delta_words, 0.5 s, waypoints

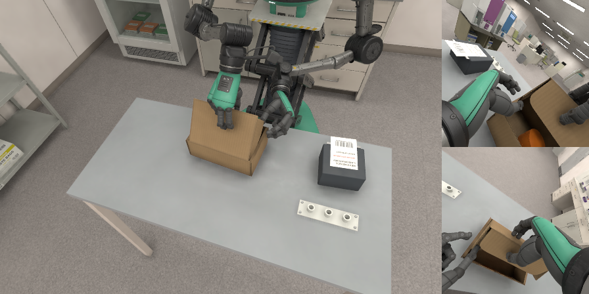R -21 577 530, 5 99 10, -44 11 -89, 41, tips 14 18 125, 23 73 125, 6 74 125, -10 42 59, -22 40 54. L 74 636 528, -71 27 -65, -67 1 74, 22, tips 15 -29 125, 24 -65 126, 6 -65 125, -10 -41 66, -21 -39 59. Base. Camera 747, -8 80 59, 100 9 0

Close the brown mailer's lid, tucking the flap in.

R right 3 down 11 away 8 tipnear 6 tipleft 3 close 15t501505499i500499500m500498500r500500502l501500502 L right 64 up 17 away 5 tipaway 0 close 1i500500500m500500500r500500500l500500500 B500500500
